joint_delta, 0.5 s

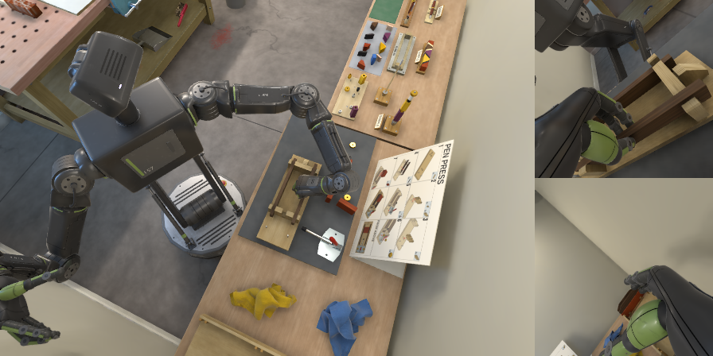R joints 26 42 45 132 -97 86 -94, 374 -320 423, 47 88 -9, 88 -47 5, 96, tips 15 -12 123, 21 106 124, 4 106 125, -13 107 122, -28 104 102. L joints 87 59 -96 75 122 -104 -131, 412 357 76, 2 -8 -100, 85 53 -3, 5, tips 14 -35 124, 25 -55 125, 3 -56 124, -10 -43 56, -22 -41 51. Torso joints 368. Base. Camera 632 49 1030, -33 22 -92, 59 81 -2

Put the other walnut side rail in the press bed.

R501501497500499499501500 L483496497490494511488495t506461479i494520490m502517490r500500500l500501501 B500500500
